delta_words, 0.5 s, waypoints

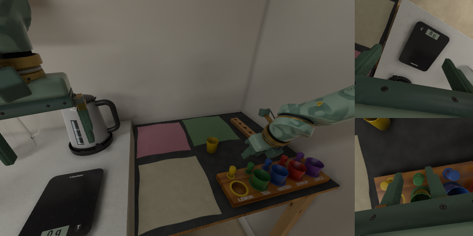R 262 377 398, -11 91 41, 96 -1 28, 41. L -226 179 211, 0 100 0, -88 0 -47, 110. Base. Head -28 30. Camera 1362, 0 50 87, 100 0 0

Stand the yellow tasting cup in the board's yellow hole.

R left 37 up 6 away 49 tipnear 9 ccw 19 tipright 7 open 14 L away 1 B500500500
